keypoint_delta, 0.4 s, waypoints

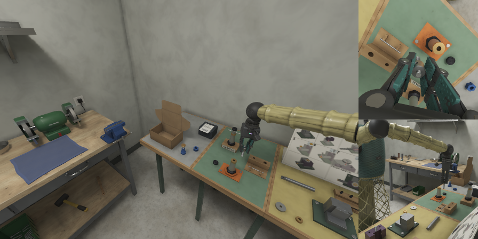R 365 548 597, 0 100 0, -96 0 27, 21. Camera 724, 0 52 85, 100 0 0

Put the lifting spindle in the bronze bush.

R452494477478501518519500482
